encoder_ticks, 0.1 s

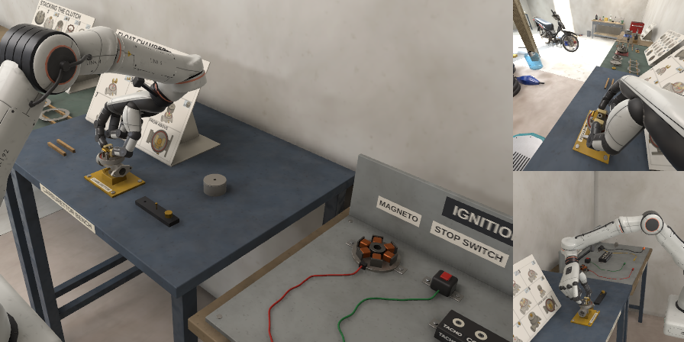R joints -13 38 77 -104 -104 134, 538 280 86, -49 1 -87, -1 100 1, 19, tips 25 38 154, 24 94 156, 9 64 89, -15 61 79, -31 59 72. Torso joints 474. Camera -61 -750 717, 64 57 -51, 68 -73 4
1900,2481,2921,865,859,3571,19,25,38,154,24,94,156,9,64,89,-15,61,79,-31,59,72,474

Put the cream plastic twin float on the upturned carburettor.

1900,2482,2925,862,866,3564,4,25,43,153,25,89,155,9,64,89,-15,61,79,-30,59,72,474
